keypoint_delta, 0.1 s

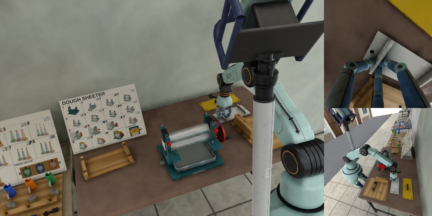R 278 957 1246, 0 100 -1, 93 0 37, 5, tips 0 -15 147, 7 5 146, -6 5 146. Base. Camera 978, -5 57 82, 100 10 0

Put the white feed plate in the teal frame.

R500500500469499488531499512t500532478i465479465m534479464 B500500500
